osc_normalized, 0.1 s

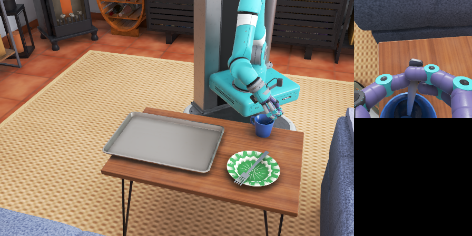R 365 -94 518, 58 41 -70, 65 -76 10, 0, tips 0 -10 110, 10 -1 108, -10 11 109. Camera 1177 -896 1268, -74 36 -57, 45 89 -2

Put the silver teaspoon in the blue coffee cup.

[-0.001, -0.002, -0.003, 0.000, 0.000, 0.000, 1.00, 0.000, -0.017, 0.013, 0.000, 0.000, 0.000, 0.000, 0.018, 0.012]
